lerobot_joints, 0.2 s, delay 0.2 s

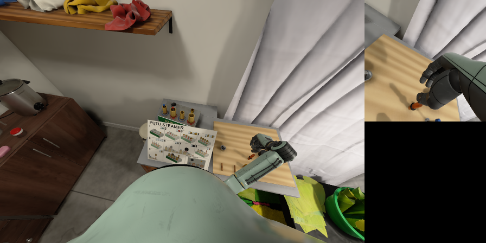R joints 65 21 96 24 -88 -34, 411 -465 923, 1 1 -100, 91 -42 0, 25, tips 20 34 149, 31 78 150, 8 79 150, -13 48 79. Torso joints 674. Base. Camera 104 27 1648, 60 -6 -80, -7 -100 2
{"j1.pos": 65.2, "j2.pos": 20.6, "j3.pos": 96.1, "j4.pos": 23.6, "j5.pos": -87.9, "j6.pos": -34.3, "grip.pos": 22, "thumb_x.pos": 19.9, "thumb_y.pos": 34.1, "thumb_z.pos": 148.8, "index_x.pos": 30.9, "index_y.pos": 78.1, "index_z.pos": 149.7, "middle_x.pos": 8.2, "middle_y.pos": 78.8, "middle_z.pos": 150.0, "ring_x.pos": -13.4, "ring_y.pos": 48.2, "ring_z.pos": 79.4, "t1.pos": 674.4, "forward.pos": 0.0, "left.pos": 0.0, "turn_left.pos": 0.0}

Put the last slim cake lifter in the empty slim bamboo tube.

{"j1.pos": 73.4, "j2.pos": 25.4, "j3.pos": 84.2, "j4.pos": 27.1, "j5.pos": -84.5, "j6.pos": -43.7, "grip.pos": 22, "thumb_x.pos": 19.9, "thumb_y.pos": 34.2, "thumb_z.pos": 148.8, "index_x.pos": 30.9, "index_y.pos": 78.2, "index_z.pos": 149.7, "middle_x.pos": 8.2, "middle_y.pos": 79.5, "middle_z.pos": 150.0, "ring_x.pos": -14.0, "ring_y.pos": 48.6, "ring_z.pos": 78.8, "t1.pos": 674.4, "forward.pos": 0.0, "left.pos": 0.0, "turn_left.pos": 0.0}
